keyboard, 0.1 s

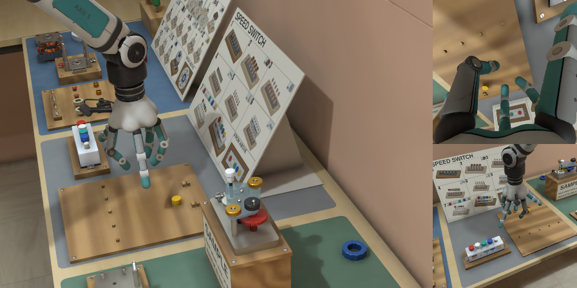R -210 765 1278, 0 100 1, 86 0 50, 43, tips 0 -30 147, 111 -36 131, 17 24 147, -17 24 147, -110 -36 132. Camera 1642, -3 50 87, 100 6 0

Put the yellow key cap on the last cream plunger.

> d19 f2 s16 q3
